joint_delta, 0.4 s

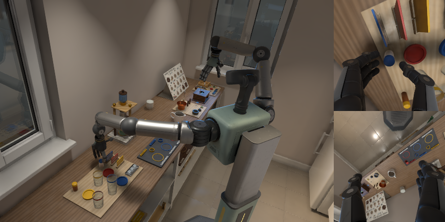R joints 156 11 -143 79 -84 67 39, 525 -194 562, 0 0 -100, 0 100 0, 126, tips 0 -75 145, 23 74 147, 0 74 147, -23 74 147. L joints 86 55 -111 46 -71 15 93, 548 607 85, -1 0 -100, -99 -17 1, 46, tips 0 32 145, 23 -31 147, 0 -31 147, -23 -31 147. Torso joints 788. Base. Camera -645 906 1198, 72 -47 -52, -50 -86 9

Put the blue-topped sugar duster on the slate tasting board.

L473489503486521501501501t500500500i500500500m500500500r500500500 B500500500
